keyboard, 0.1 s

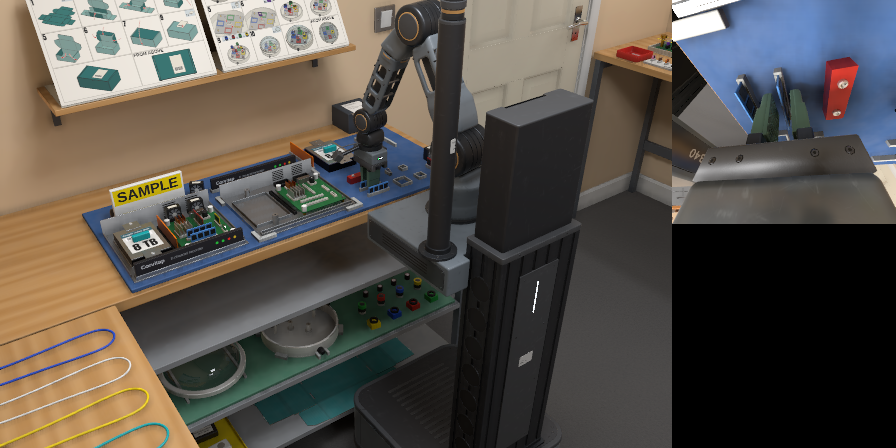R 76 909 1732, 0 100 0, -54 0 84, 18. Base. Camera 1810, -1 52 85, 100 2 0

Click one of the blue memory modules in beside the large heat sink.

-
